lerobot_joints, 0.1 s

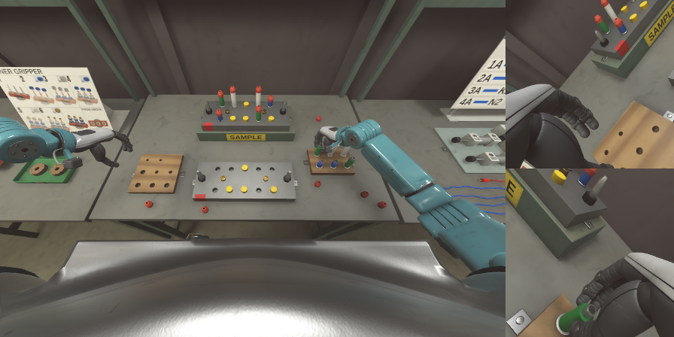R joints 28 38 -34 88 33 -55 19, 524 -282 73, 0 0 -100, 99 17 0, 17, tips 15 30 125, 24 62 126, 6 61 125. L joints 42 91 -62 115 67 -33 21, 401 420 192, 0 0 -100, -97 23 0, 45, tips 15 -16 124, 24 -77 125, 7 -77 125. Torso joints 446. Base. Head 0 60. Camera 96 0 636, 50 0 -87, 0 -100 0
{"right_j1.pos": 27.6, "right_j2.pos": 38.1, "right_j3.pos": -34.1, "right_j4.pos": 88.2, "right_j5.pos": 33.5, "right_j6.pos": -55.4, "right_j7.pos": 18.8, "right_grip.pos": 17, "right_thumb_x.pos": 15.1, "right_thumb_y.pos": 30.1, "right_thumb_z.pos": 124.6, "right_index_x.pos": 23.9, "right_index_y.pos": 62.1, "right_index_z.pos": 125.7, "right_middle_x.pos": 6.2, "right_middle_y.pos": 61.2, "right_middle_z.pos": 125.5, "left_j1.pos": 41.5, "left_j2.pos": 91.3, "left_j3.pos": -61.9, "left_j4.pos": 114.7, "left_j5.pos": 67.5, "left_j6.pos": -33.3, "left_j7.pos": 21.1, "left_grip.pos": 47, "left_thumb_x.pos": 15.1, "left_thumb_y.pos": -16.5, "left_thumb_z.pos": 124.2, "left_index_x.pos": 23.9, "left_index_y.pos": -76.8, "left_index_z.pos": 125.3, "left_middle_x.pos": 6.5, "left_middle_y.pos": -76.8, "left_middle_z.pos": 125.2, "t1.pos": 446.4, "forward.pos": 0.0, "left.pos": 0.0, "turn_left.pos": 0.0, "pan.pos": -0.1, "tilt.pos": 59.9}

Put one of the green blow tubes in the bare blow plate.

{"right_j1.pos": 27.6, "right_j2.pos": 38.1, "right_j3.pos": -34.1, "right_j4.pos": 88.2, "right_j5.pos": 33.4, "right_j6.pos": -55.3, "right_j7.pos": 18.8, "right_grip.pos": 1, "right_thumb_x.pos": 16.0, "right_thumb_y.pos": 40.6, "right_thumb_z.pos": 121.6, "right_index_x.pos": 22.9, "right_index_y.pos": 56.0, "right_index_z.pos": 123.7, "right_middle_x.pos": 6.2, "right_middle_y.pos": 56.3, "right_middle_z.pos": 123.4, "left_j1.pos": 41.5, "left_j2.pos": 91.3, "left_j3.pos": -61.9, "left_j4.pos": 114.7, "left_j5.pos": 67.5, "left_j6.pos": -33.3, "left_j7.pos": 21.1, "left_grip.pos": 47, "left_thumb_x.pos": 14.9, "left_thumb_y.pos": -16.6, "left_thumb_z.pos": 124.2, "left_index_x.pos": 23.9, "left_index_y.pos": -76.9, "left_index_z.pos": 125.2, "left_middle_x.pos": 6.1, "left_middle_y.pos": -76.8, "left_middle_z.pos": 125.2, "t1.pos": 446.4, "forward.pos": 0.0, "left.pos": -0.1, "turn_left.pos": 0.0, "pan.pos": 0.0, "tilt.pos": 59.9}
